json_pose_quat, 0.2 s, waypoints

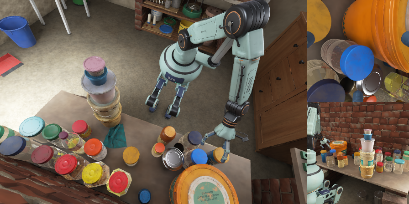R 465 348 272, 60 12 -79, 60 -72 34, 126, tips 0 -71 147, 62 36 147, -61 36 147. Base. Camera 765 11 977, -51 -8 -86, -37 92 13
{"arm": {"position": [0.465, 0.348, 0.272], "rotation": [0.063, 0.871, 0.368, 0.318], "gripper": 0.126, "thumb": [0.000, -0.071, 0.147], "index": [0.062, 0.036, 0.147], "middle": [-0.061, 0.036, 0.147]}, "base": [0.000, 0.000, 0.000]}

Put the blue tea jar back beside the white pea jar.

{"arm": {"position": [0.444, 0.392, 0.255], "rotation": [0.055, 0.866, 0.364, 0.338], "index": [0.061, 0.035, 0.147], "middle": [-0.062, 0.035, 0.147]}}
